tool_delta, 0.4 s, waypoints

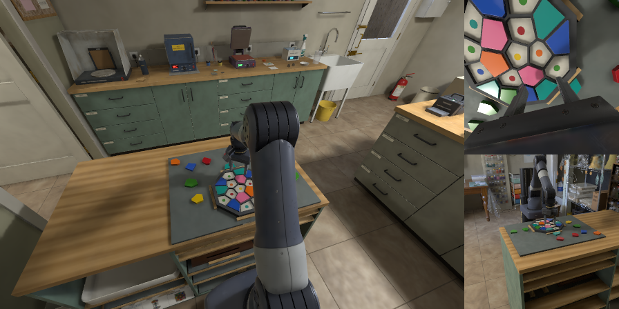R 30 610 578, -1 100 0, -93 -1 36, 60. Base. Camera 1532, 0 66 75, 100 0 0

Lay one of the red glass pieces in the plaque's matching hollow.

R375605511501500516500 B500500500
